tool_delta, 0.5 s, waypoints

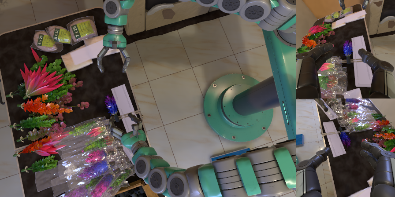R -145 874 309, -12 60 -79, -98 -21 -1, 72, tips 0 -45 146, 12 44 147, -12 44 147. L -103 884 100, -47 50 73, 87 38 30, 60, tips 0 39 145, 12 -38 146, -12 -39 146. Camera 1028, 0 98 20, 100 0 0

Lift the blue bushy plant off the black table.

R499497550500500499501t500500500i500500500m500500500 L497503468489506524501t500500500m500499500
